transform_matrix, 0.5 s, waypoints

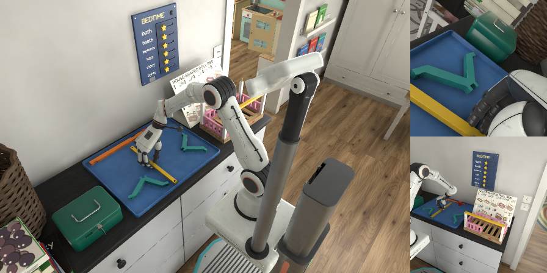R 604 107 26, 1 1 -100, 1 100 1, 12, tips 21 50 176, 34 83 178, 8 83 178, -14 57 86, -30 57 78. Base. Camera -237 675 1086, 49 -57 -67, -75 -66 2
matrix: -1.000 0.012 0.006 0.604 0.012 1.000 0.007 0.107 -0.006 0.007 -1.000 0.026; gripper: 0.012; thumb: 0.021 0.050 0.176; index: 0.034 0.083 0.178; middle: 0.008 0.083 0.178; ring: -0.014 0.057 0.086; little: -0.030 0.057 0.078
base: 0.000 0.000 0.000

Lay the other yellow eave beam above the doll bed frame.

matrix: -1.000 0.011 0.006 0.604 0.011 1.000 0.007 0.107 -0.006 0.007 -1.000 0.046; gripper: 0.000; thumb: 0.025 0.080 0.165; index: 0.031 0.067 0.172; middle: 0.008 0.068 0.171; ring: -0.015 0.059 0.080; little: -0.030 0.059 0.072
